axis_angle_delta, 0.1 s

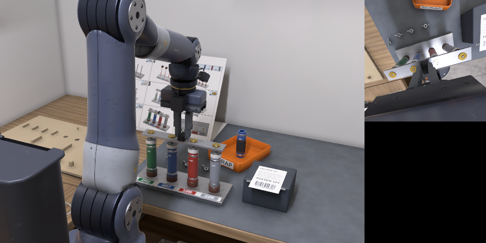R 425 0 171, 0 0 -100, 0 -100 0, 17. Camera -504 -400 652, 84 36 -41, 40 -92 1

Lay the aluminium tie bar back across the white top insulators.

position: 0.0 0.0 -0.8; rotation: 0.68 0.72 -0.12 0.1; gripper: 0.0
